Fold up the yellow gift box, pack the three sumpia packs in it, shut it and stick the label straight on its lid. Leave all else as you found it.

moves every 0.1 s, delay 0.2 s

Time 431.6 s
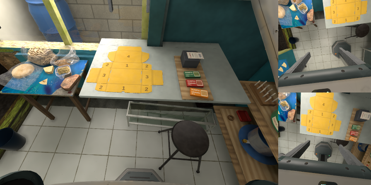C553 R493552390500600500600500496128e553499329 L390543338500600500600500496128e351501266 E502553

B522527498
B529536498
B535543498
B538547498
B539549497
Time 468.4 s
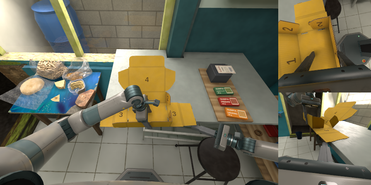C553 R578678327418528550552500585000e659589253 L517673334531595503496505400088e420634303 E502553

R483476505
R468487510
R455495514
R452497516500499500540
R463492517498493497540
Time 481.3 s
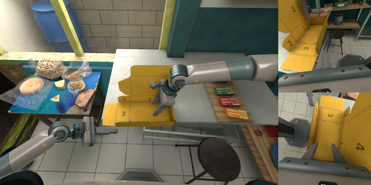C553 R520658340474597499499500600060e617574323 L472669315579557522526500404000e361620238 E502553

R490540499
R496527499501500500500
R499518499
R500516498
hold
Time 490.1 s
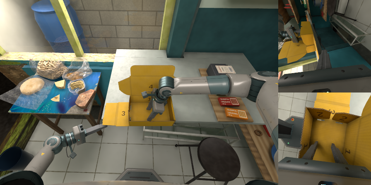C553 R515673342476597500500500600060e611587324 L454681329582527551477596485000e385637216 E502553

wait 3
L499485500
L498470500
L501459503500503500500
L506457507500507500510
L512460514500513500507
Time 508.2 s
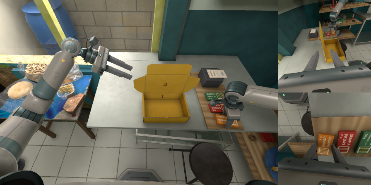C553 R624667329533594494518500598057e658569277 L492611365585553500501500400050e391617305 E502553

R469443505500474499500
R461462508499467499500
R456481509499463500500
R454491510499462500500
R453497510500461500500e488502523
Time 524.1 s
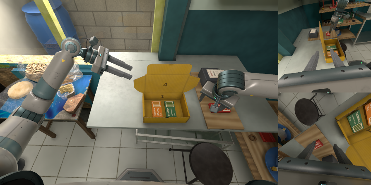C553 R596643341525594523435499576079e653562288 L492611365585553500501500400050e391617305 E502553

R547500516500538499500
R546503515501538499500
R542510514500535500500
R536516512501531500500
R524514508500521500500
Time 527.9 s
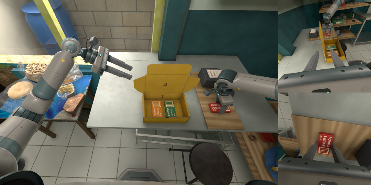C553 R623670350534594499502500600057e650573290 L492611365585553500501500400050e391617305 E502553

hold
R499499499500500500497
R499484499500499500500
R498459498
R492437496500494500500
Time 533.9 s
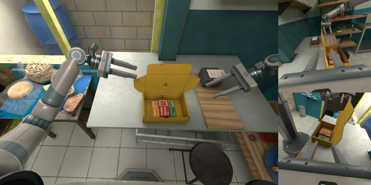C553 R592631358417556496491494599060e655568282 L501613368595532500500500400050e400628300 E502553

R476496555498503500500 L546508501
R468499528500501497500e479498529 L544508499500500499460e535507507
R463501506501501495500 L531505497500500500460
R464501497501500495500 L517501495500499500467
R473500496
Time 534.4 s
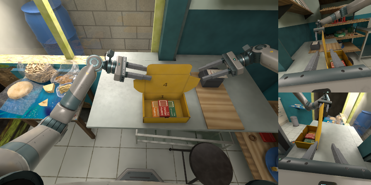C553 R584629381414551498499501600060e644571298 L520617368597526500500500400018e413632300 E502553

hold
L499500499500500500500
hold
hold
hold
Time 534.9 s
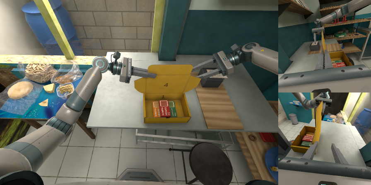C553 R576630381416554499499500600060e644570300 L523617368597526501501499400003e415632301 E502553

hold
hold
R498499499
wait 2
R501498490500500499500
R502498482
R501498475
R497499473
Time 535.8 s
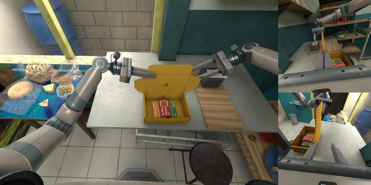C553 R576630379416554499499500600060e645569298 L523617367597526501501500400003e414632301 E502553

R491499473
R486499474
R480500478
R476501482
R473502487
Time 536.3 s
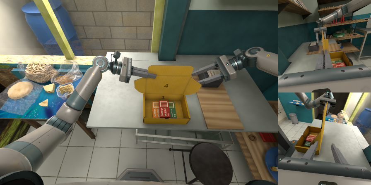C553 R574630370416555500500500600059e651568290 L523617367597526498498499400003e414632302 E502553

R471503492
R471503498
R470502503
R470505504
R470508501
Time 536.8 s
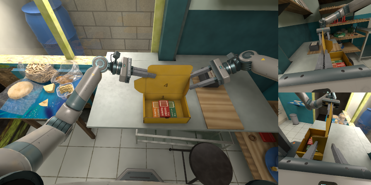C553 R564631367416555499499500600060e650569292 L522617368597526500500500400003e414632301 E502553

R470511499
R472511498
R479508498
hold
hold
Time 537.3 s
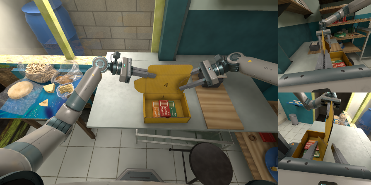C553 R553635367416555498498501600060e646572296 L523617368597526501501500400003e414632301 E502553

R499499499501500500460
R499499499501500500460
R500499500501500500460
R501499501500501500477
hold
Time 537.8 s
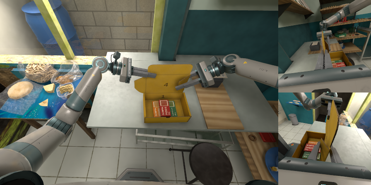C553 R551636367416555499498500600021e646572296 L523617368597526502502500400003e414633301 E502553

hold
hold
hold
hold
hold
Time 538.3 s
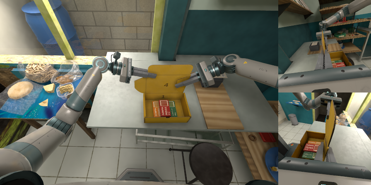C553 R551636367416554499499500600011e646573296 L523617368597526501501500400003e415632301 E502553

L498500499500500500527
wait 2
L499498499
L496497499
L478493498
L459489497
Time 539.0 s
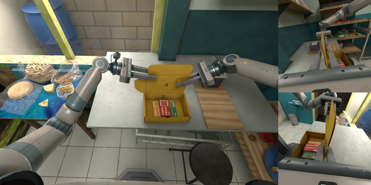C553 R551636367416554499499500600011e646573296 L523617367597526501501500400030e414632301 E502553

L448494496
L449505495
L464527494500500500500
L479542493e494513477
L486537488
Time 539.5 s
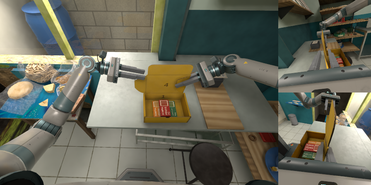C553 R551636367416554499499500600011e646573296 L506618366597526501501500400030e403631296 E502553

L487522481
L491508474
L498502471
L508500472
R500499500500501500500 L516499474
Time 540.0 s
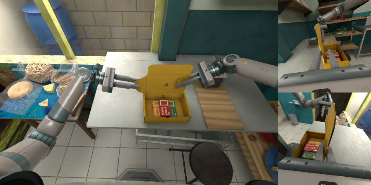C553 R551636367416554498498500600011e646573296 L501628359597526501501500400030e399636286 E502553

L523499479
R499499500501502500500 L527500484501501500492
R499499496508503500500 L522504486508501500500
R499500490515503500500 L514508486515501500487e510511486
R499501486521502501500 L507511485521501500500
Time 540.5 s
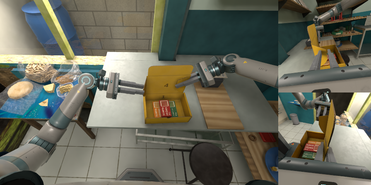C553 R551636366416555498497498600011e646573296 L509628352597526502502502400023e401639282 E502553

R499502483524501501500 L504512486524501500494
R498503482524501501500 L503513487524500501500
R498504482524500501500 L502514489524500501494
R498505482524500500500 L502514489524500501500
R498506483525499501500 L501515489525500500500
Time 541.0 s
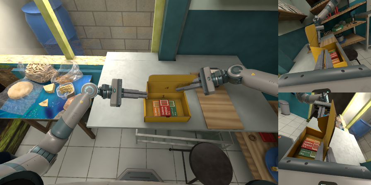C553 R551637361416552517499467594011e654574283 L511634347596525510501533406000e402643272 E502553

R498508483525499501500 L501516488525500500500
R498509483525499501500 L500517487525500500500
R498511484524499501500 L500519488524500500500
R498511485523499500500 L498517488522500500500
R498509489517499500500 L487503488514500502500
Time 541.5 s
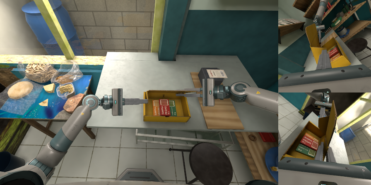C553 R552640355416542535500436577011e657581270 L512641342596520517500564423000e402647261 E502553

L476485489505500504500
L477465488497500507500
L486452487491501509500e478484527
L496445487489501511500
L505444488488500511500
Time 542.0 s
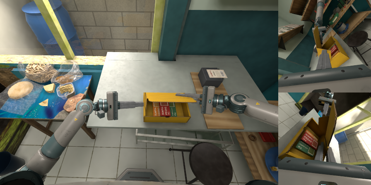C553 R551643353416537540499426567011e658586265 L506634337595525518495570428000e395643259 E502553

L521454492491496509500
L537465498494492506500
L551476502497490503500
L558483503499489502500
L560491500499490501500
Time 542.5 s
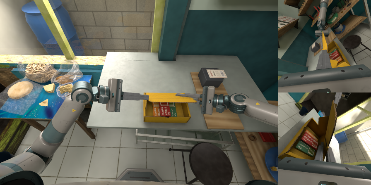C553 R551643353416537540499426567011e658586264 L516617335590539520492560420000e404642277 E502553

L561498496499492501500
L561503493500493501500
L557504492500494501500e563510494
L540503493e544505495
L521501496e523502498
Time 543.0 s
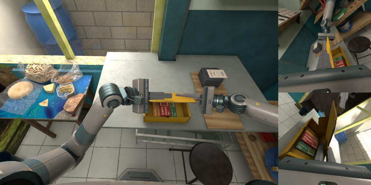C553 R551643353416537540499426567011e657586264 L541616334586541530501559419000e433648279 E502553

L507500498500499500500e508501500
hold
hold
hold
L500502494
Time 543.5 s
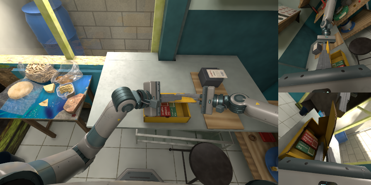C553 R551643353416537539499426567011e657586264 L546617333585541532502559419000e439649278 E502553

L501505490
L500509488
L500512488
L500517489
L499521491
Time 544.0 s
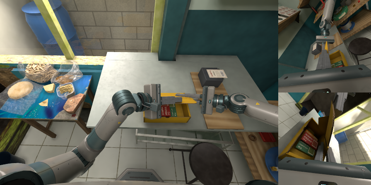C553 R551643352416537539499426567011e657586264 L547619331586541532502559419000e438650274 E502553

R499498499501500500500 L499528494
R499499498503500500500 L499535496e485504481
R498500496505500501500 L499543494
R498502494507500501500 L498548492
R497503493509500501500 L498545496
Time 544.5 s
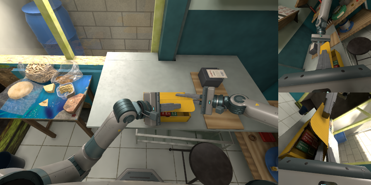C553 R551643353416535541499423564011e657588263 L547630328586540532503559419000e433653266 E502553

R498504493510500501500 L498538503
R498504493510499501500 L498527510e491499501
R499504494509499501500 L498519512e493498506
R499503495507499501500 L498513510e496498507
R499502495 L498508508e499499505
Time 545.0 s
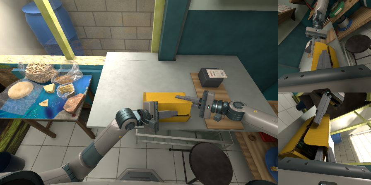C553 R551645351416529546499415552011e655596257 L547644329586540532502559419000e428653261 E502553

Le501500503
R499500496501499500500 L498502503
hold
hold
hold
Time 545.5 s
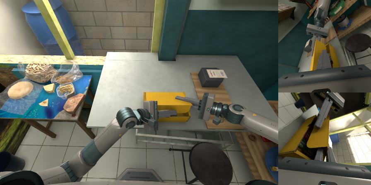C553 R551646351416527547499412548011e654598254 L547646330586540531502559419000e428653261 E502553

R499502496504499500500 L497504503500500501500
R499504495508499500500 L496508505
R499507494511499501500 L496509504
R499507493512499501500 L497506500501500500500
R499508493512499500500 L497502494
R500509493511499500500 L497497489501500500500
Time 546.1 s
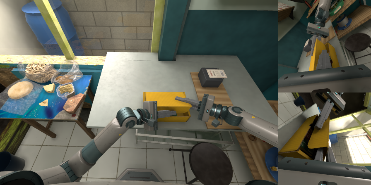C553 R551647350416523550499409541011e651604250 L547648331586541530501558419000e427653261 E502553

R500508494509499500500 L497486482500500501500
L498474479498501503500e509500502
L497464488496503508500e516495528
L495463501493505513500e521488557
L492474519490507518500e523478579
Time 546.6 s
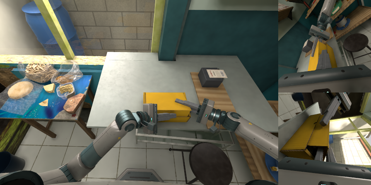C553 R551650349416517551499404530011e648611245 L546644325585543529499557418000e429653261 E502553

L490489531487508522500e522468589
L488501538486509524500e520461589
R499499499 L487507538487509524500
L488513528490508519500
R499499499501500500510 L491517516493505513500
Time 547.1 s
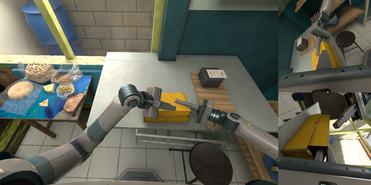C553 R551650349416517551499405530011e648611244 L543638334572568512476541412000e437641294 E502553

R499498498501500500508 L495514505
R499498498
L498502499
R502498498
R518495488
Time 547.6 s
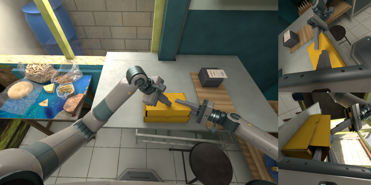C553 R551650348416517551499404529019e648611244 L541643340562579502466529411000e439637301 E502553

R536491477
R550489468
R557488468500501500516 L499502499
R564488487502506499500 L499508498
R570490510505512498500 L499515497500500500500
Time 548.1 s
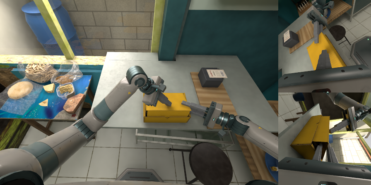C553 R563648341416517551499404529019e653603233 L541643340562579502466529411000e439637301 E502553

R575491527506516497500 L498520496
R579492534507518497500 L498522497
R580491536507519497500 L498523497
R580492536507520496500 L499522498
R578494540507520496500 L499516498
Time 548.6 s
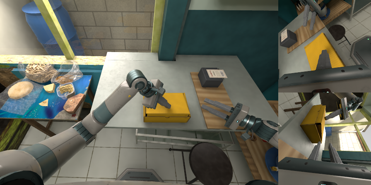C553 R593644347427516566500403523035e655599225 L541650339562579502466529411000e437639297 E502553

R575497545507520496500 L499505498
R570502552507519496500 L499485498
R564506558506518497500 L497468500500501501500
R557509559506517497500 L489462512500502505500
R551509558505516497500 L480467525500504510500
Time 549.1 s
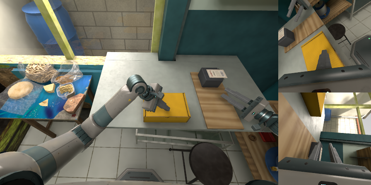C553 R625644365448512584500401513035e651606230 L541652339561579502466529411000e437639297 E502553

R543509551504514497500 L472474534501505514500e499460550
R535507542503512498500 L469476538501506516500e490449556
R522504527502508498500 L468477538501506516500e482440559
R510501514 L469478536501505515500e480437555
L477484526501503511500e486452538
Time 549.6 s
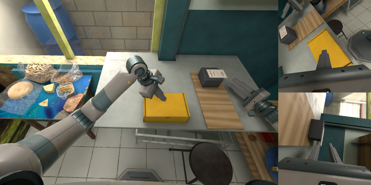C553 R644647386465507593498400507035e644615246 L532640350548588499456524413000e435623317 E502553

L486490514
hold
hold
hold
hold
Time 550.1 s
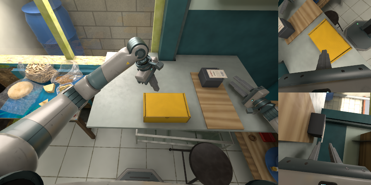C553 R646648388468507594497400507035e643616247 L525635358537593499451519415000e431611326 E502553

R497504509
R495509519
R492510526
R490508527
R491504524500500500500
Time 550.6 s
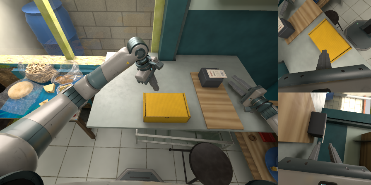C553 R645651393468507594498400507035e641618253 L525635359537593499451519415000e431611326 E502553

R492502519500500500493
R494500512
R496500505500500500493
hold
R499499499500500500493
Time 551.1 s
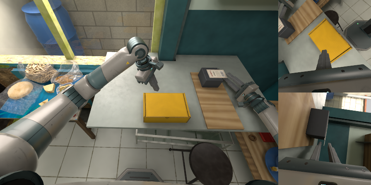C553 R642652401467507594498400506022e638619261 L525635358537593499451519415000e431611326 E502553

hold
R499498499500500500494
hold
R499498499500500500497
hold
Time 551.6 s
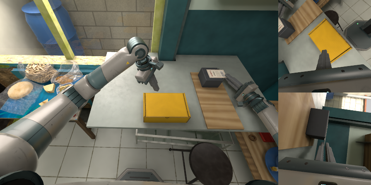C553 R642652401467507594498400506008e638619261 L525635358537593499451519415000e431611326 E502553

hold
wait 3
R498495498
R491479492
R481463484500500499500
R463461473
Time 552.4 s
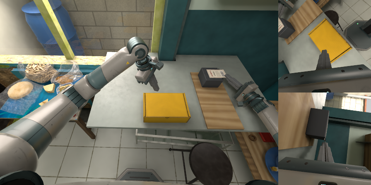C553 R642652401467507594498400507000e638618260 L525635358537593499451519415000e431611326 E502553

R449468465500500498500
R438477462
R435482462501499498500
R434487461500499498500
R435490460500499498500
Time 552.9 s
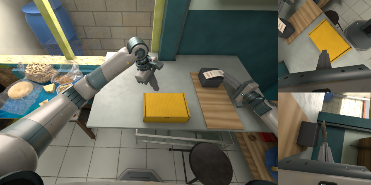C553 R625639390468508595496400507000e645615241 L525635359537593499451519415000e431611327 E502553

R434493459500499498500
R434496458501499498500
R434497458501499498500
R434499458500499498500
R435499459500499498500
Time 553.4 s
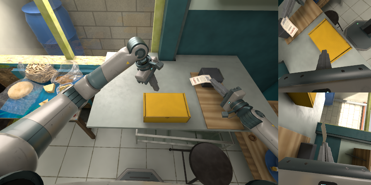C553 R599637374468509594493401507000e642618228 L525635359537593499451519415000e431611326 E502553

R435500459500499498500
R435502459500499498500
R436504459500499498500
R441508462
R447511466500500498500
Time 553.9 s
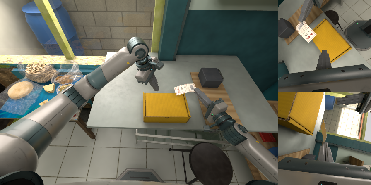C553 R572638357468511594489401508000e635625219 L525635359537593499451519415000e431611327 E502553

R456512472
R464510478
R477507485500499499500
R488503492
R495501497
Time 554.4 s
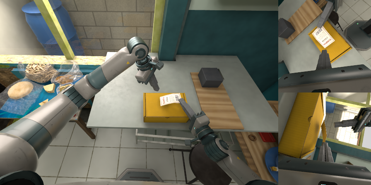C553 R553642345468512594488401508000e623633212 L526635359537593499451519415000e432611327 E502553

hold
hold
hold
hold
R499507499 L512509484500502503500
